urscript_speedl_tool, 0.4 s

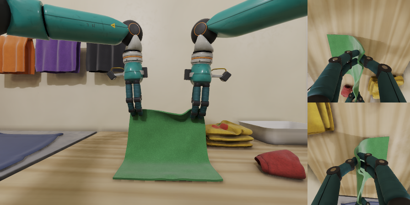R 132 35 407, -5 99 13, -10 13 -99, 0, tips 0 -8 146, 12 4 147, -12 4 147. L -53 26 423, 7 99 11, 8 -11 99, 0, tips 0 10 147, 12 -6 148, -12 -7 148. Base. Head 6 0. Camera 956, 0 0 100, 100 0 0

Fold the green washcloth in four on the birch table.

speedl(in_tool([0.002, -0.030, 0.042, 0.17, 0.00, 0.01]), a=5) # right
rq_move(255) # right
set_thumb([0.000, 0.000, 0.000]) # right
set_index([0.000, 0.000, 0.000]) # right
set_middle([0.000, 0.000, 0.000]) # right
speedl(in_tool([0.002, 0.029, 0.041, -0.18, 0.02, -0.01]), a=5) # left
rq_move(255) # left
set_thumb([0.000, 0.000, 0.000]) # left
set_index([0.000, 0.000, 0.000]) # left
set_middle([0.000, 0.000, 0.000]) # left
set_base([0.000, 0.000, 0.000])
set_head([0.00, 0.00])
